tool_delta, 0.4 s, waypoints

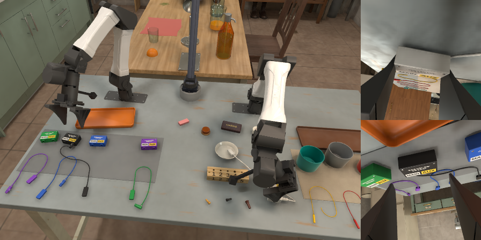R -416 693 718, -14 78 -61, 97 -2 -25, 73. L 303 739 446, 58 80 -16, 24 2 97, 59. Camera 755, 0 69 73, 100 0 0

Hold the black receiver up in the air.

R500498508 L500500500500501501515
